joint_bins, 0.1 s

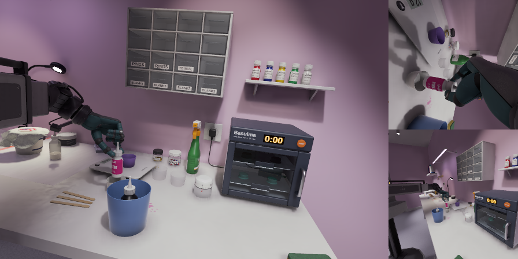R joints -62 87 55 -53 -76 26, 454 425 134, 33 -58 -74, 87 50 0, 6, tips 15 27 122, 16 64 122, 7 33 71, -8 29 65, -17 31 57. Torso joints 569. Camera 288 -213 360, 57 80 -21, 82 -56 10

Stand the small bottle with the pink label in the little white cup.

127 124 128 127 130 132 0 128 128 128 128 128 128 128 128 128 128 128 128 128 128 128 128
